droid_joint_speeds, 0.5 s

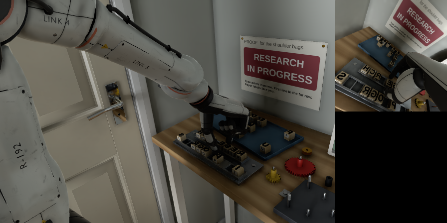R joints 15 -1 128 -39 24 40, 551 -158 37, -1 0 -100, 83 -56 -1, 18, tips 21 39 176, 22 95 178, 9 62 97, -14 58 85, -31 57 78. Torso joints 421. Camera -93 -308 494, 80 39 -45, 36 -92 -15

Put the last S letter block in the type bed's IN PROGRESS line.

[0.00, -0.07, -0.10, 0.15, 0.16, -0.26, 0.83, 0.000, -0.008, 0.002, 0.000, 0.007, 0.000, 0.000, -0.001, 0.016, 0.000, 0.000, 0.009, 0.002, 0.001, 0.001, 0.000]
